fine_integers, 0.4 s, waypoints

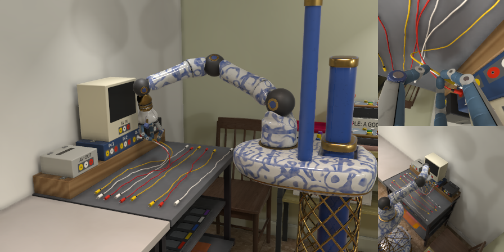R 624 21 117, 2 -31 -95, 99 -9 5, 17, tips 0 -34 147, 8 3 145, -7 2 145. Base. Camera -211 1549 608, 38 -89 -25, -92 -39 -2
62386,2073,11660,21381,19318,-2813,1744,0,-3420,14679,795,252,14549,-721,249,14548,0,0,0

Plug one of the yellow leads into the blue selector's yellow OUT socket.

65889,2438,9335,21319,19379,-2717,189,0,-3400,14620,-52,147,14207,41,177,14199,4,4,1
